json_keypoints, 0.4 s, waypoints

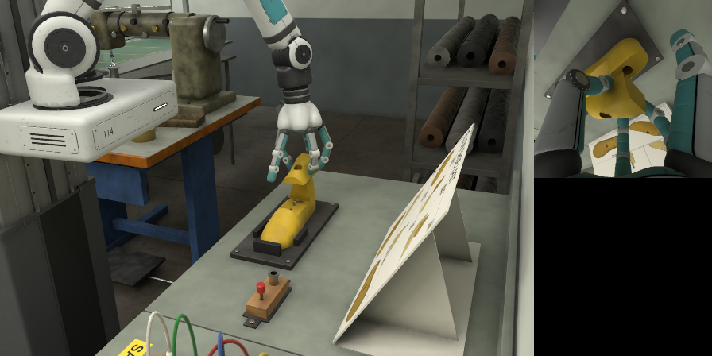R 432 289 136, 11 -6 -99, 97 -20 12, 47, tips 0 -33 147, 90 -29 144, 18 26 146, -17 25 146, -95 -31 143. Camera 729 -790 568, -31 87 -38, 94 33 -4
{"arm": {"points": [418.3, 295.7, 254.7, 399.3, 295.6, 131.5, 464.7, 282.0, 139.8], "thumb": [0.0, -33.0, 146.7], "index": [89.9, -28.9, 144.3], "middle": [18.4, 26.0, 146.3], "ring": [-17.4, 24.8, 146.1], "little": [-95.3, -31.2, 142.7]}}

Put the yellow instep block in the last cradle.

{"arm": {"points": [405.1, 263.5, 245.0, 393.7, 260.4, 122.8, 445.1, 253.0, 129.3], "thumb": [0.0, -18.8, 141.3], "index": [89.5, -28.6, 144.5], "middle": [15.4, 14.0, 142.3], "ring": [-14.2, 15.0, 142.2], "little": [-95.1, -31.1, 142.8]}}
